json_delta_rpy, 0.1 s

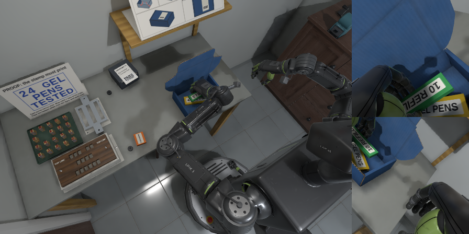R 410 -291 898, 0 0 -100, 97 25 0, 40, tips 15 19 125, 21 74 126, 4 74 126, -12 75 122, -28 77 110. L 517 -28 830, 13 -1 -99, -99 1 -13, 31, tips 15 -24 124, 21 -70 125, 4 -70 125, -13 -70 122, -28 -67 110. Base. Camera 179 386 1668, 31 -26 -91, -53 -85 6

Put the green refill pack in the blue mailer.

{"left": {"position": {"x": 2.0, "y": -0.3, "z": -16.1}, "rotation": {"roll": 0.0, "pitch": 2.7, "yaw": -0.2}, "grip": 0.16}}
